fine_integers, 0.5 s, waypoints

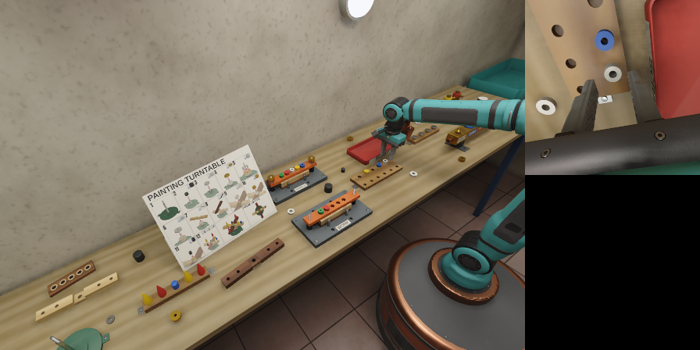R 279 398 63, 0 0 -100, 61 79 0, 35. Base. Camera -840 478 840, 69 34 -64, 36 -93 -11
27940,39786,6280,-10135,-29712,18,3469,0,0,0

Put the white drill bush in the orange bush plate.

27873,39858,3217,-10149,-29731,-10,3469,-1,2,-1
